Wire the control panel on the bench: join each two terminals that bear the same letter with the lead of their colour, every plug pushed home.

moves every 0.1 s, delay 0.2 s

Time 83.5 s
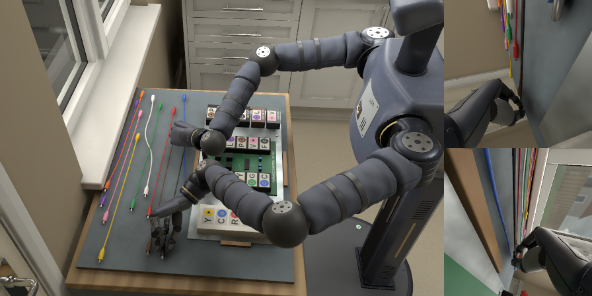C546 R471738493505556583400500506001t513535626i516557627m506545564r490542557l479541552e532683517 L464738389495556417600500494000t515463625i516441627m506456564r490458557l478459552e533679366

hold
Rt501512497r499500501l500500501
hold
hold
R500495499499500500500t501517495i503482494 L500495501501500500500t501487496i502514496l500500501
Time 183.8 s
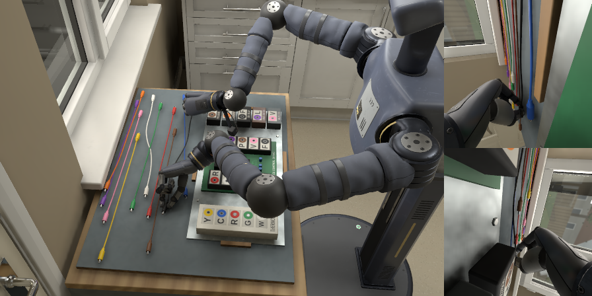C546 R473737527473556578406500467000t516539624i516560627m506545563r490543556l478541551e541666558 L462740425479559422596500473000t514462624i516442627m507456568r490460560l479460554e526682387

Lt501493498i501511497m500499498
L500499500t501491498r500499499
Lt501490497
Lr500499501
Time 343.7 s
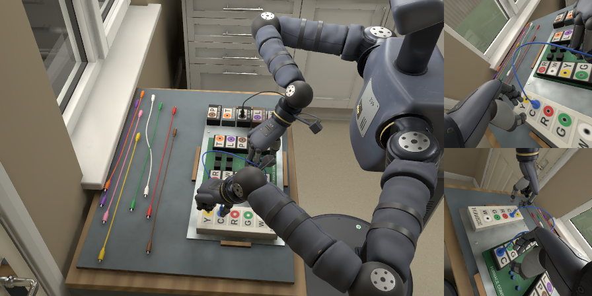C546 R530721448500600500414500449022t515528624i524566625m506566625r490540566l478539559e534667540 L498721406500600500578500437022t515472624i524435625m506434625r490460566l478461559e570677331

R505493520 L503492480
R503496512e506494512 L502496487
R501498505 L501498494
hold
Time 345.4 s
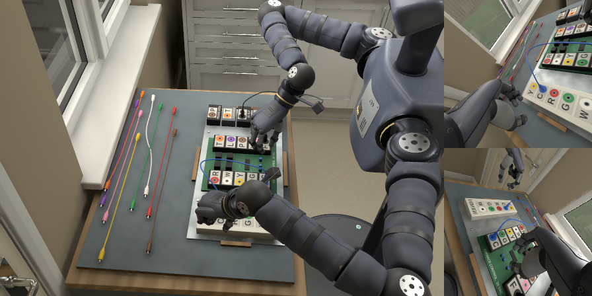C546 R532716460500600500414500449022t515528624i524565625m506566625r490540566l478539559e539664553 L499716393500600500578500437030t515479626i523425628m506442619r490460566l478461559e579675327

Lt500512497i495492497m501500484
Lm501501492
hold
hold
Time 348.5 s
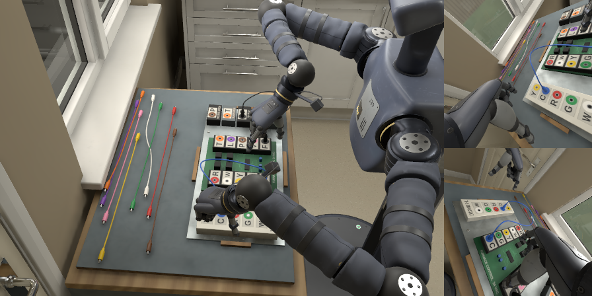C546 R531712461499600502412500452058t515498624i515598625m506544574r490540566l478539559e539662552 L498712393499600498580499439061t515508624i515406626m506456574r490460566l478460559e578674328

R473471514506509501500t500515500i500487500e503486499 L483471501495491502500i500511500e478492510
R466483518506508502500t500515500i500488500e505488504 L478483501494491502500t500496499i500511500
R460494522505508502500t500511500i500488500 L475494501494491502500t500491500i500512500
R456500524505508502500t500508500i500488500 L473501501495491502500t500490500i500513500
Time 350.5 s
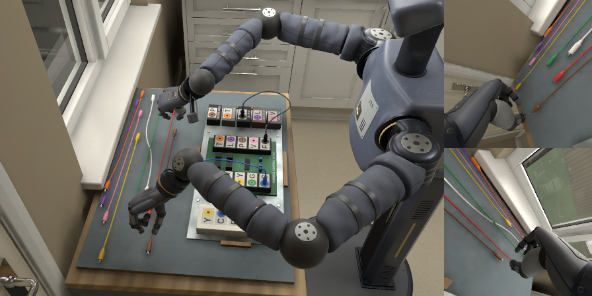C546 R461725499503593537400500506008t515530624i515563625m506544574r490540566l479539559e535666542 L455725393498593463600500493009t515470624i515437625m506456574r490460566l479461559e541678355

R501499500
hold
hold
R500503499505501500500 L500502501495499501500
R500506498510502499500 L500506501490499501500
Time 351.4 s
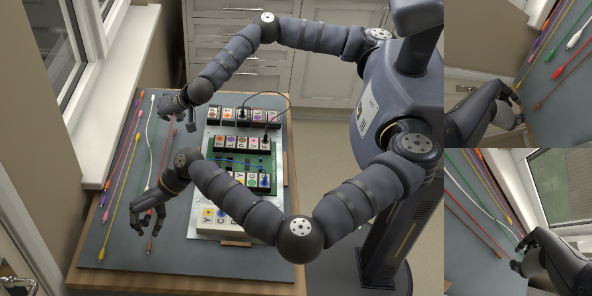C546 R461727499505587549400501508008t515530624i515563625m506544574r490540566l479539559e533667535 L454727393497587451600500494009t515471624i515436626m506456574r490460566l479461559e538679358

R500513497518503498500 L500513503481500501500
R500513497519502498500 L500513502481500501500
R500513497518502498500 L500514502483499501500
R500514497514502499500e504527472 L500514502486499501500
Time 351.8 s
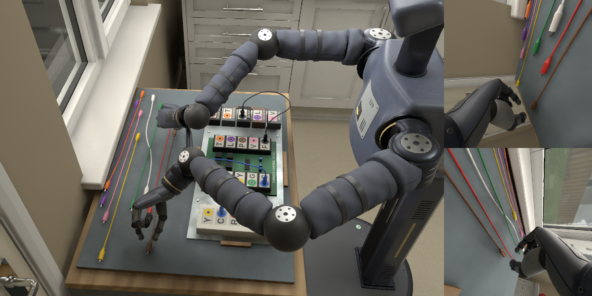C546 R461732498510570571401501513008t515530624i515563625m506544574r490540566l479539559e531672520 L454732393495570429600500494009t515471624i515436626m506456574r490460566l479461559e533681367

R500515498509501500500e505527483 L500515501491500501500
R501516500e504521493 L500515501
R501514500e503515498 L500514500
R501512501e502512500 L501512500500500500500
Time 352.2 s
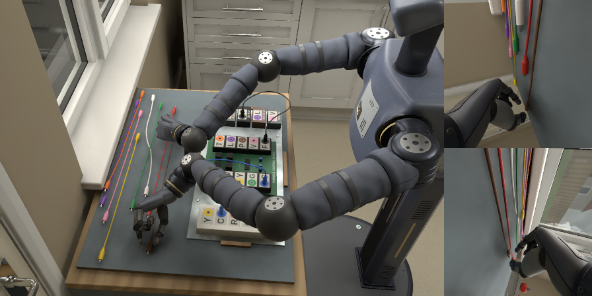C546 R461738498513553583401500516008t515530624i515564625m506544574r490540566l479539559e532682507 L454738393495554416600500495009t515471624i515436626m506456574r490460566l479461559e531685374

R500510500e502510498 L501510500
R500512501e502510499 L500511500t501500500
R499512501t501504500i501495500e501508501 L499511500t501496501i501507500
hold
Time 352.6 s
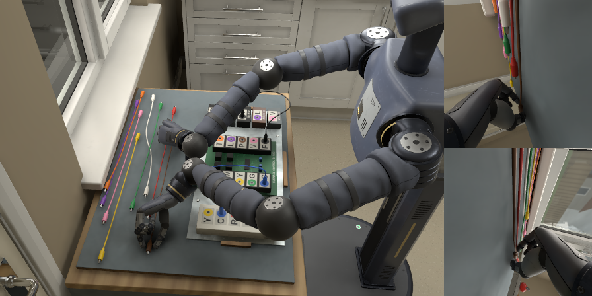C546 R462741497512553584401498516008t514531624i515564625m506544574r490540566l479539559e533687506 L454741393494553415600502494009t514470624i515435626m506456574r490460566l479461559e530687376

Ri501494500 Lt501495500i501508499
Rt501505500i501492499 Lt502492500i502511499
Ri501491499 Li502511499
Rt501505500i501491499 Lt502493499i502512498
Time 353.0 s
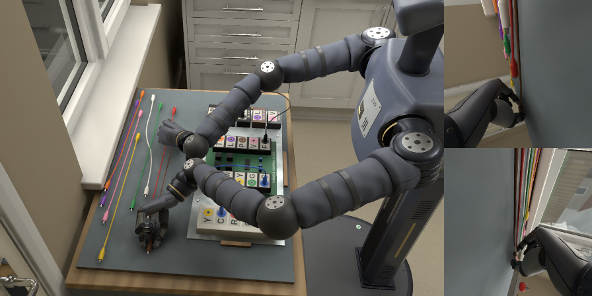C546 R462741497512552585401497515006t513533624i515564626m506544574r490540566l479539559e533689506 L454741393494552415600503495006t513468625i515437627m506456574r490460566l479461559e530688376

Rt501505500i501490499 Lt502496499i502510498
Rt501503500i501494499 Lt502491497i502515496m500500499r500500499
Rt502505498i502488496 Lt502486495i503520493m500500497r500500497l500500497
Rt502510496i503483494m500500497r500500497l500500498 Lt503484494i504523492
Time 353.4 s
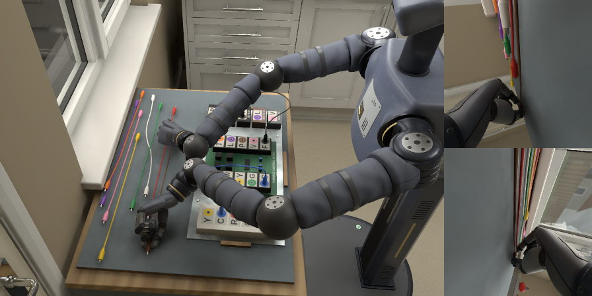C546 R461741497511552585401497515001t514537625i515561627m506544574r490540566l479539559e533689506 L454741394494552415600503494000t514463625i515439628m506456574r490460566l479461559e530688376

Rt503514494i504479492l501500497 Lm500500497r500500497l501500497
Rm500500497r500500497 Lt502485495i504523492m500500497r500500497l501499498
R501509501t502512496m500500497r500500497l501501498 L500509499m500500497l501499498
R501504501m500500497l501500498 L500503499m500500497r500500497l500500498
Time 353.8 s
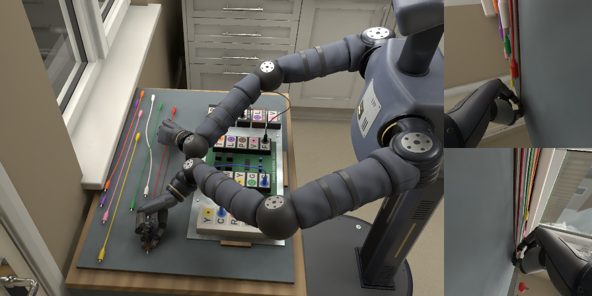C546 R461741497511552585401497515000t514539624i515561627m506544572r490540564l479540558e533689506 L454741394494552415600503494000t514461624i515440627m506456571r490460563l479460556e530688376

R500498501m500500497r500500497l500500498 L500497499m500500497l500500498
R501492501e499499508 L501492499m500500497r500499497l500500498
R502490501m500500497r500501497l500500498 L501490499
Rt501509497i501486496m500500497l500501498 L501493500t503488496i503516495m500500497r500499498l500499498
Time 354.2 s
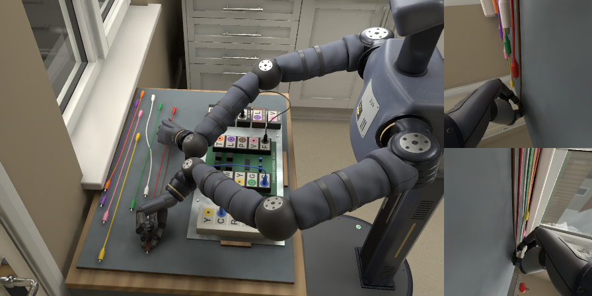C546 R461741498512552584401499515000t515539624i516560627m507544568r490540561l479540555e533688507 L454741393494553415600501494000t514462625i515441627m506456567r490460559l479460554e530687376

Rt501506498i500491497m500500497r500501498l500501498 Lt502491497i502512496m500499498r500499499
Rt502507498m500501498r500501499 Lm500499499r499498499l500499500
Rt502508497m500501500r500502499 Lt501489497i501511497m500500501r499499500
R500500500i501491498r500501500
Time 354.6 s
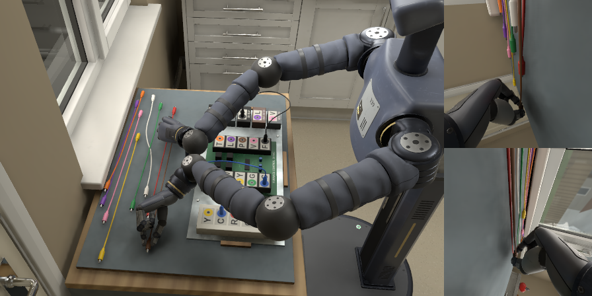C546 R462738498513553584401499515000t514537624i516559626m507544565r490541558l478541553e533688509 L454738393495553415600500494000t515463625i516442627m506456563r490459557l478459551e530685375

hold
hold
hold
R500495499499500500500t501510497i502489496 L500495501501500500500t501487496i502514496m500500501r500500501
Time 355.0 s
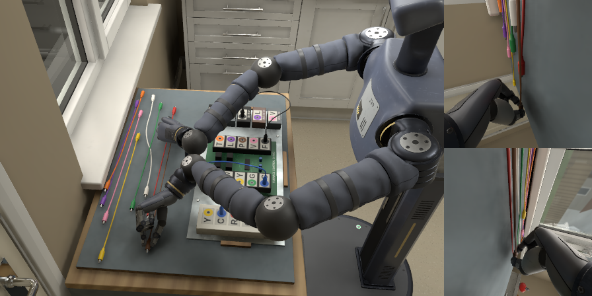C546 R461738498513553584401500515000t515537624i515559627m507545565r490542557l478541552e533687509 L454738393495553415600500494000t514463625i515441627m506456564r490458557l478458552e530685375

R500488498497500500500t501512497i502488496m500500499e498497505 L501488503503500500500t502486495i503515495m500499500r500499500
R500479498494500501500r499501499l500501499e497495512 L502479505506500500500m500499499r500499499
R501473498491501502500t501512496e497488517 L503472508509500499500l500500499e501483491
R502467499488501503500m500500499e496479523 L506467511512500499500m500500499e503481489
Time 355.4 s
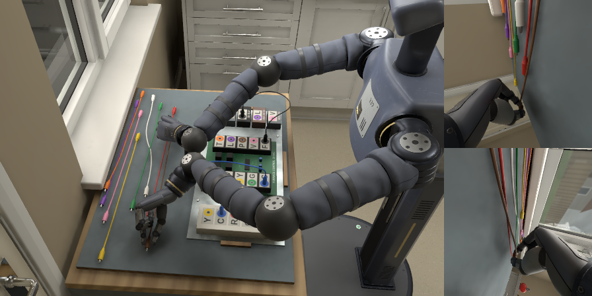C546 R461736497513555583401500515000t515537624i516559626m507545565r490542557l478541552e533687510 L454736394495555416600500494000t514463625i516442627m506456565r490458557l478458552e531684374

R504466501486501503500e497478528 L509466515515500499500e504483489
R505466503484501504500t500513496i502487496r500500499e499481531 L511466517517500499500
R506466504482502504500t500512496i502488496 L511466518518500499500
R506467505482502504500 L512467518518500499500
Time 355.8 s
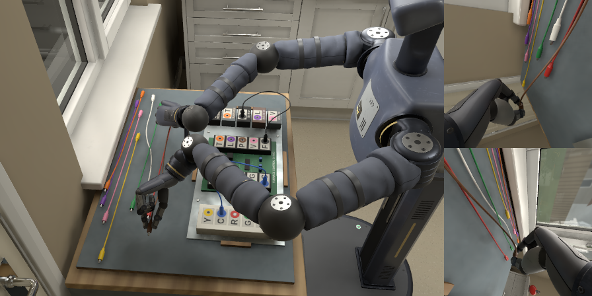C546 R462723496511568572401499516000t515537624i516559627m507545563r489543556l478542551e531679520 L456723399496569427600500494000t515463625i517442627m506455564r490457556l478458551e532677369

R506469506482501504500t501513496i502487496 L513469520518500498500
R508474509482501503500t501512496i502488496 L516473523518500498500
R510478512482502503500 L520478526518500499500
R512483515483502504500t501511496 L523483529518500499500
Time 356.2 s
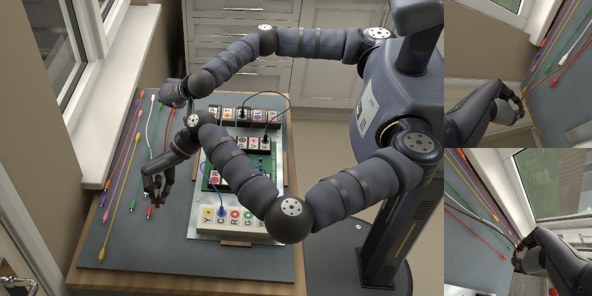C546 R464709497507586551402497519000t515538624i516559627m507545563r490543556l478542551e532674534 L462709408497586449600500494000t515463625i517442627m506455563r490457556l478458551e534672365

R513486516483501504500 L525486532518500498500t503484495i502516495m500500499r500500499e502499496
R514488517482501503500 L526488533518500498500t503485495i501514495
R514488518482501503500t501512496i502487496e518506536 L526488533518500499500
R514489518483502504500i502488496e520507535 L526490534518500499500i501515495
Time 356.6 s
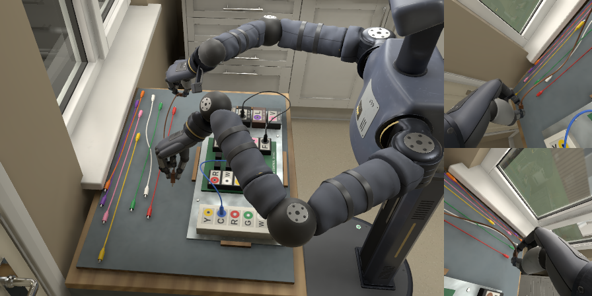C546 R469702502503596526402497521000t515538624i516559627m507545563r490543556l478542551e537675549 L472702421498596474600500494000t515463625i517442627m506455563r490457556l478458551e535672363

R514491518483502504500e522508534 L526491534518500498500
R515496517483501503500e524513532 L527495535517500498500
R515501516484501503500 L528500537517500499500
R514506516484501503500e527520527 L528506540516500499500
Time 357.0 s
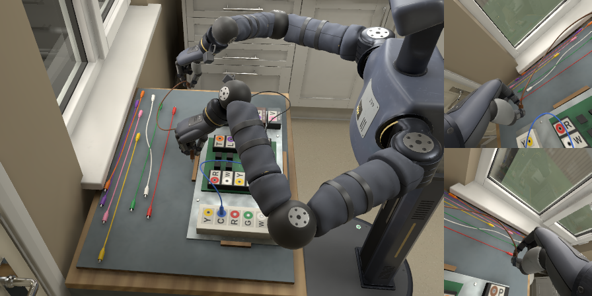C546 R475697509497600500403497524000t515538624i516559626m507545563r490543556l478542551e546678565 L483697437500600501600500494000t515462625i515441627m506455563r490457556l478458551e535674363

R514509516485501503500e529522525 L529510540515500498500
R515510516485501503500 L529511541515500499500
R515511515485501503500 L529510540516500499500
R515512514486501503500 L528511539515501499500
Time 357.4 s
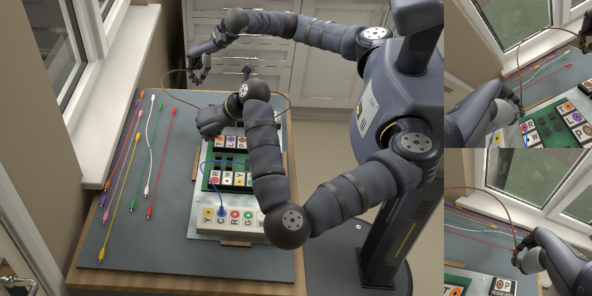C546 R481699515492597476404498526000t515538624i516559626m507545563r490543556l478542551e557686577 L496699455502597524600500494000t515462625i515441627m506455563r490457556l478458551e534680366

R514513511487501503500 L526513536513501499500t501486495
R511517506490501502500 L522518530510500499500e498519514
R509521501494500501500 L517522522507500499500
R507525495497500501500 L512525515
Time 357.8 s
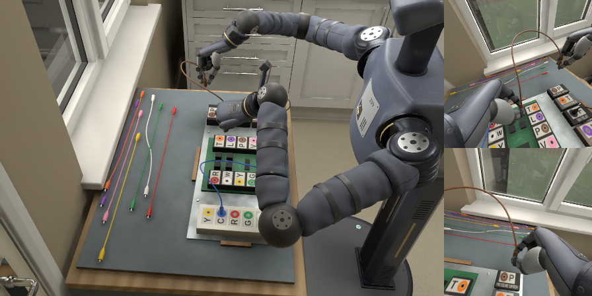C546 R488704520487589457404500528000t515538624i516559626m507545563r490543556l478542551e572692586 L508704473503589545600500493000t515462625i515441627m506455563r490457556l478458551e532689373

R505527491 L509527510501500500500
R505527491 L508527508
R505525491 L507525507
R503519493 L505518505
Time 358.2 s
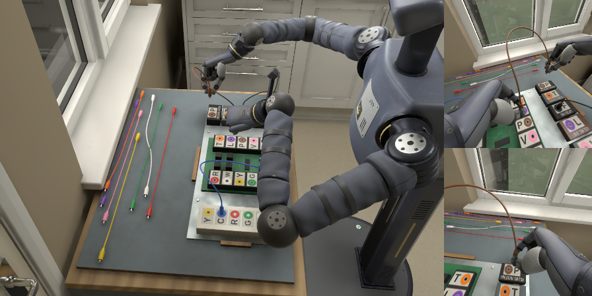C546 R491714519485586451404500528000t515538624i516559626m507545563r490543556l478542551e579696588 L514714481504586551600500493000t515462625i515441627m506455563r490457556l478458551e533697377

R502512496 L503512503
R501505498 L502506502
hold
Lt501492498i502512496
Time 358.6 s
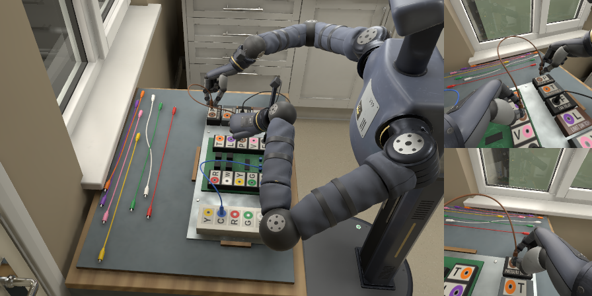C546 R492722516485586451404500528000t515538624i516559626m507545563r490543556l478542551e580700588 L516722483503586551600500493000t515462625i515441627m506455563r490457556l478458551e534703379

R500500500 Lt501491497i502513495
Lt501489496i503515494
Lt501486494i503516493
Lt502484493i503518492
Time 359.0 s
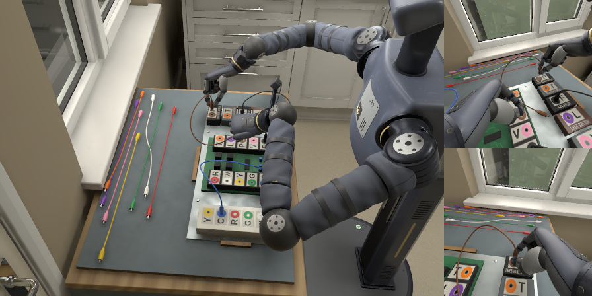C546 R492723516485586451404500528000t515538624i516559626m507545563r490543556l478542551e580700588 L516723484503586551600500493000t515458624i517448625m506455563r490457556l478458551e534703379

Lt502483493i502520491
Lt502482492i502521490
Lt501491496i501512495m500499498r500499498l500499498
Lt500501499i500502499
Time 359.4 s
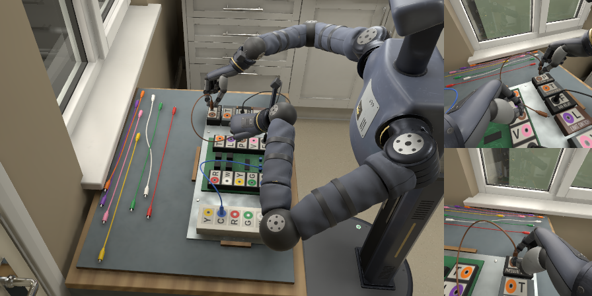C546 R492723516485586451404500528000t515538624i516559626m507545563r490543556l478542551e580700588 L516723484503586551600500493000t515457623i518448625m506455563r490457556l478458551e534703379

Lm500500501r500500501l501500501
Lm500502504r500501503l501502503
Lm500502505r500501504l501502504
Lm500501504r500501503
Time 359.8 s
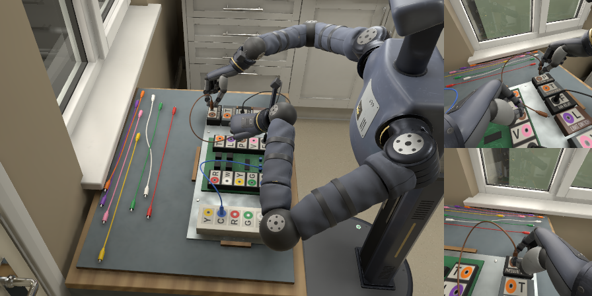C546 R492723516485586451404500528000t515538624i516559626m507545563r490543556l478542551e580700588 L516723484503586551600500493000t514460623i517448625m506454561r490457555l478458550e534703379

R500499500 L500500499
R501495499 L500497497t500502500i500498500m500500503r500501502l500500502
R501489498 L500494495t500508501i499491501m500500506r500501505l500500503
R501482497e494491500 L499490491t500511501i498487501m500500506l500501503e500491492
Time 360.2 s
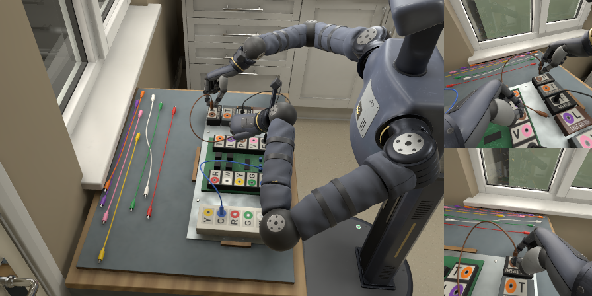C546 R492723516485586451404500528000t515538624i516559626m507545563r490543556l478542551e580700588 L516723484503586551600500493000t514460623i517448625m506456567r490458559l478460553e534703379

R501475497 L499487488m500500505r500499503l500500503e500488488
R501468496 L499482484m500500502r500500502
R502462494 L499479481l500500502
R502458494 L498477479
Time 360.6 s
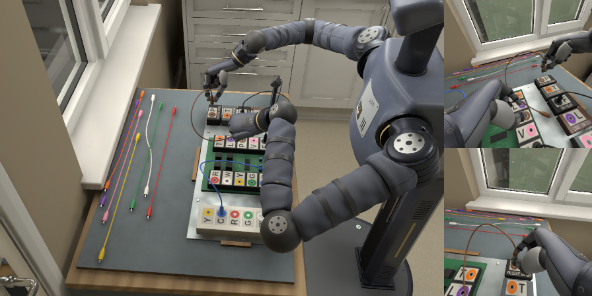C546 R493715515485586452404500529000t515538624i516559626m507545563r490543556l478542551e578697588 L516719480503586551600500493008t514470624i515437626m506456573r490459564l478460557e534700376

R502456494500499500500 L497476477499500500500r500501501
R501456494499498500500 L496478475498500500500t501499501l501501501
R501456494498497499500t502512496 L494480472496500500500
R501455493498495500500 L490482468494500500500t500499500
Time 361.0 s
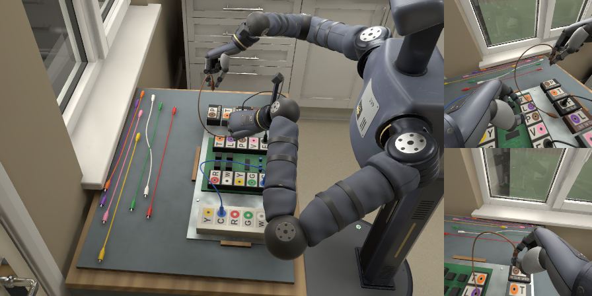C546 R493698512485586451404499528000t515538624i516559626m507545563r490543556l478542551e571692586 L515709471503586550600500493011t514471624i515435626m506456574r490459565l478460559e536694368

R501455492497493500500 L487484465492500501500
R501456492496492500500 L485486462491500501500e512480477
R501456492496491500500e485480492 L483488459489500501500e514480477
R500455492496490501500 L482489458488501501500
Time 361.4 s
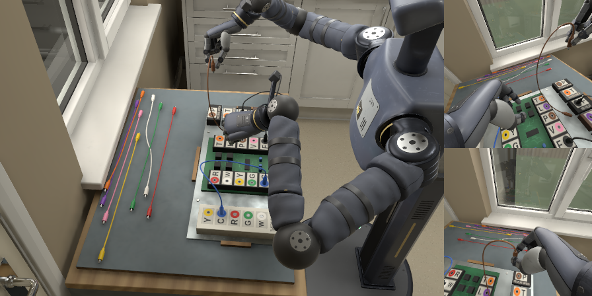C546 R494678509489585448402501521000t515538624i516559626m507545563r490543556l478542551e564685582 L511701457502590543600500493010t515470624i515435626m506456574r490460566l479461560e540687359

R500455491496490501500 L481489458488501501500
R500457491495490500500 L481490458488500500500
R499459491495491500500 L481491459488500501500
R497463491496492501500 L480494462489500501500
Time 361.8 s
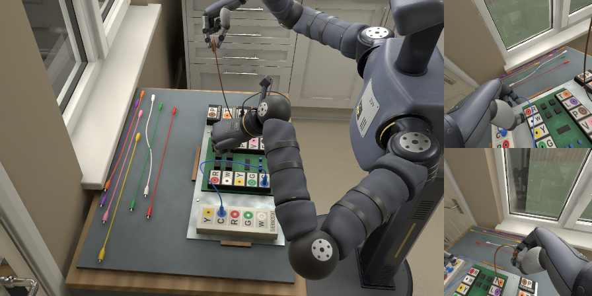C546 R495659505497581442400501507000t515538624i516559626m507545563r490543556l478542551e557676578 L503697438501596527600501493010t515470624i515435626m506456574r490460566l479461560e546679349

R494469491497493501500 L479497466489500501500
R490477490498495500500 L478501471488500501500
R487485489498496500500 L476505475488500501500
R483493489 L474510480489500501500
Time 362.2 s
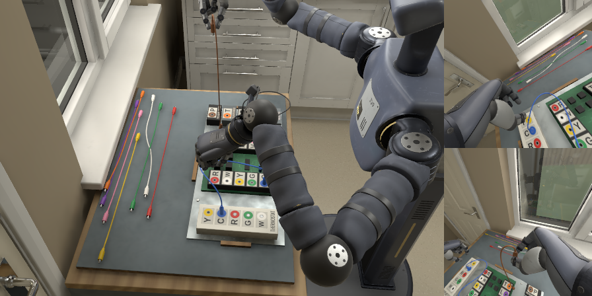C546 R494642501504578437400500494000t515538624i516559626m507545563r490543556l478542551e550668571 L494694421501599510600500492010t515470624i515435626m506456574r490460566l479461560e550676345

R481498488 L474513483489500501500e494498506
R480501487 L473515484489500501500e493499507
R479502488 L473515485490500502500e494501506
R479502488 L473516485490500501500
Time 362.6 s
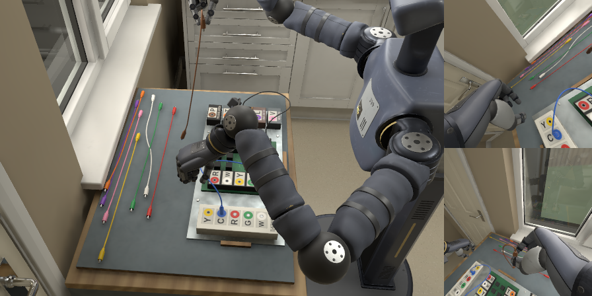C546 R487638496507577436401501490000t515538624i516559626m507545563r490543556l478542551e545664564 L483698411500600493600500492010t515470624i515435626m506456574r490460566l479461560e548675346

R479502487 L473515485489500501500
R480502487 L474514486490500501500
R481502486 L476514487491500502500
R483502484 L480512489492500502500
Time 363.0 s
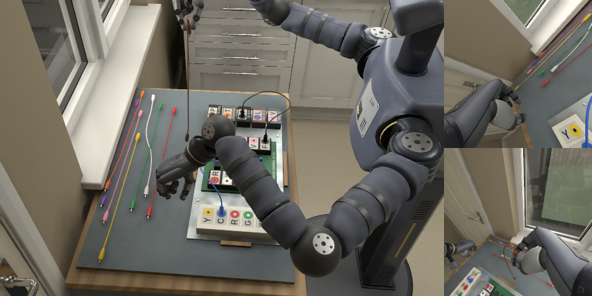C546 R477639491507577436401500490000t515538624i516559626m507545563r490543556l478542551e541662557 L471704403499597477600499492010t515470624i515435626m506456574r490460566l479461560e545676350

R486502481 L484510491493500501500
R490502478 L489506493495500500500
R492502476 L493504495497500500500
R494503474 L497502498499500501500
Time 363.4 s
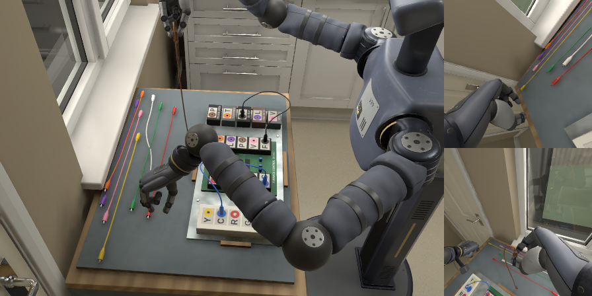C546 R470640484507577436401501490000t515538624i516559626m507545563r490543556l478542551e538661550 L462710398497594465600500492010t515470624i515435626m506456574r490460566l479461560e542677354

R496503473
R496502472
R496502471e496494483
R496503471
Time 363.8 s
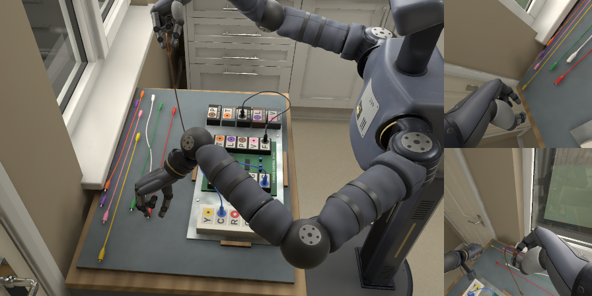C546 R467641472507577436401500490000t515538624i516559626m507545563r490543556l478542551e535660542 L460711396497593463600500492010t515470624i515435626m506456574r490460566l479461560e541677355

R497502472 L500499500
R497503473
R497502475
R497502479
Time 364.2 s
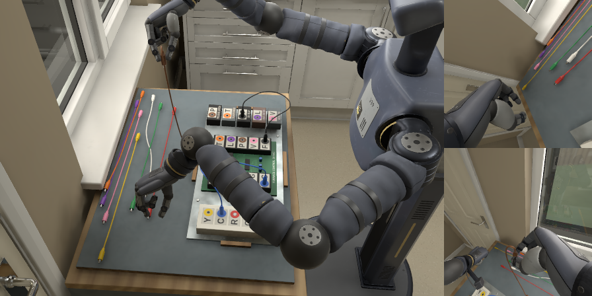C546 R465642460507577436400500490000t515538624i516559626m507545563r490543556l478542551e534657534 L460711396497593463600500492010t515470624i515435626m506456574r490460566l479461560e541677355

R498501484
R499501489
R499501493
R499500497
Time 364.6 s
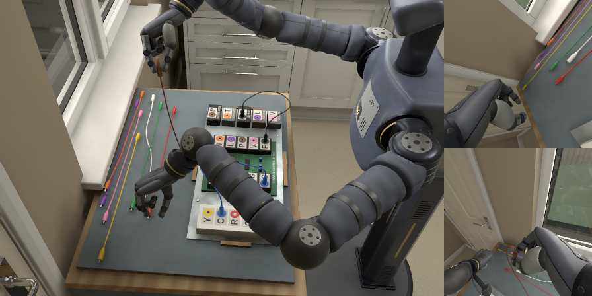C546 R464643450507577436401500490000t515538624i516559626m507545563r490543556l478542551e533656527 L460711396497593463600500492010t515470624i515435626m506456574r490460566l479461560e541677355

hold
hold
R501500500
hold
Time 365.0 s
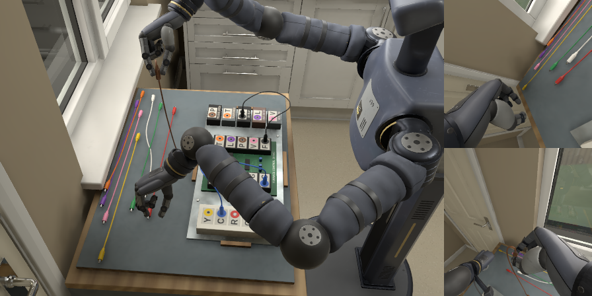C546 R463644448507577436400500490000t515538624i516559626m507545563r490543556l478542551e532656525 L460711396497593463600500492010t515470624i515435626m506456574r490460566l479461560e541677355

hold
hold
hold
hold
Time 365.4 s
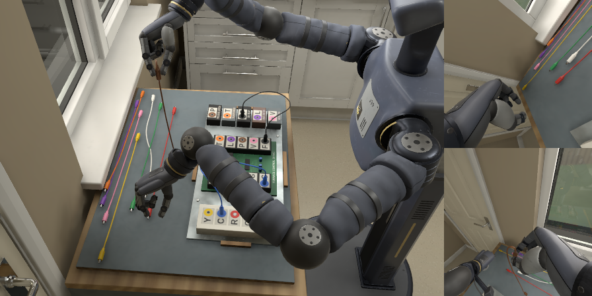C546 R464644448507577436400500490000t515538624i516559626m507545563r490543556l478542551e532656525 L460711396497593463600500492010t515470624i515435626m506456574r490460566l479461560e541677355

hold
hold
hold
hold
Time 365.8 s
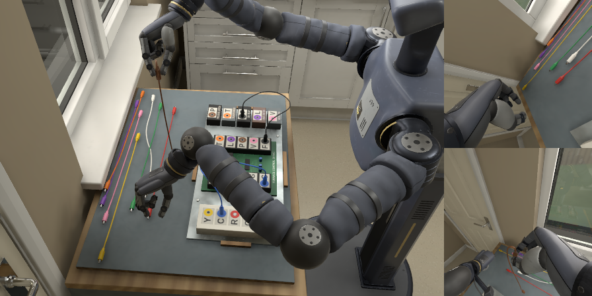C546 R464644448507577436400500490000t515538624i516559626m507545563r490543556l478542551e532656525 L460711396497593463600500492010t515470624i515435626m506456574r490460566l479461560e541677355

hold
hold
hold
hold
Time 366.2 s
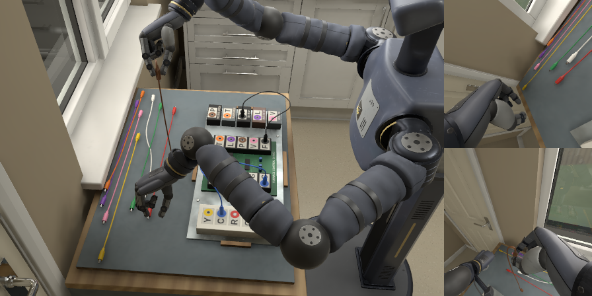C546 R464644448507577436400500490000t515538624i516559626m507545563r490543556l478542551e532656525 L460711396497593463600500492010t515470624i515435626m506456574r490460566l479461560e541677355

hold
hold
hold
hold
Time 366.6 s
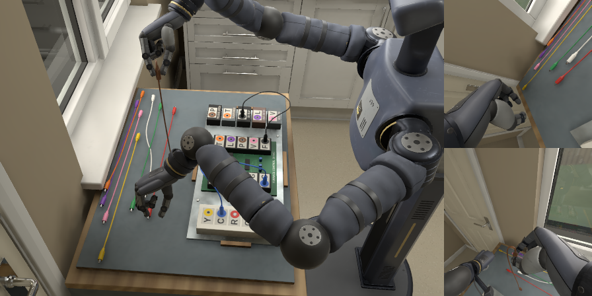C546 R464644448507577436400500490000t515538624i516559626m507545563r490543556l478542551e532656525 L460711396497593463600500492010t515470624i515435626m506456574r490460566l479461560e541677355

hold
hold
hold
hold
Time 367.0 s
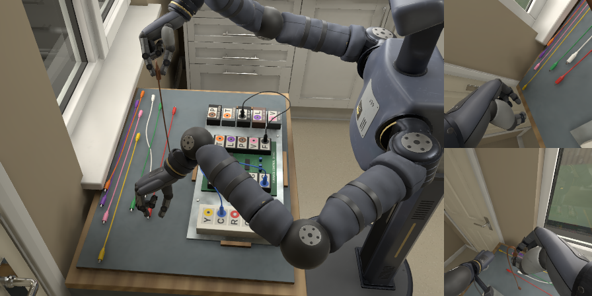C546 R464644448507577436400500490000t515538624i516559626m507545563r490543556l478542551e532656525 L460711396497593463600500492010t515470624i515435626m506456574r490460566l479461560e541677355

hold
hold
hold
hold
